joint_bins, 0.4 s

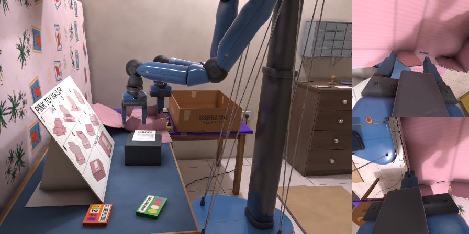R joints -20 1 101 0 -102 -75, 416 -91 64, 0 0 -100, 100 9 0, 3. L joints -19 22 73 0 -93 -66, 545 56 63, 3 0 -100, -100 -9 -3, 72. Torso joints 756. Base. Camera 593 1256 467, -18 -94 -30, -98 18 3

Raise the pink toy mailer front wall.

128 128 127 128 128 128 0 124 114 158 128 111 132 191 128 128 128 128
